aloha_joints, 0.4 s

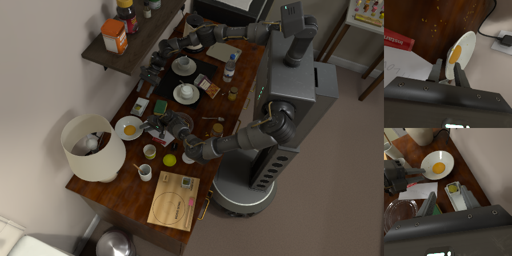R joints 69 16 -91 42 -33 22 -126, 727 -96 147, 31 66 -68, 91 -42 0, 60. L joints 46 9 -84 62 6 -58 -6, 682 83 53, 76 9 -64, 64 8 77, 30. Torso joints 841. Base. Camera 342 865 1458, 4 -51 -86, -98 -18 6
[0.809, 0.157, -1.463, 1.078, 0.098, -1.005, -0.107, 0.27, 1.208, 0.282, -1.596, 0.734, -0.581, 0.386, -2.196, 0.55, 0.841, 0.000, 0.000, 0.000]

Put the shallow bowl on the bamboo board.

[0.815, 0.092, -1.453, 0.893, 0.086, -0.884, -0.101, 0.27, 1.208, 0.282, -1.596, 0.735, -0.581, 0.386, -2.196, 0.55, 0.841, 0.000, 0.000, 0.000]
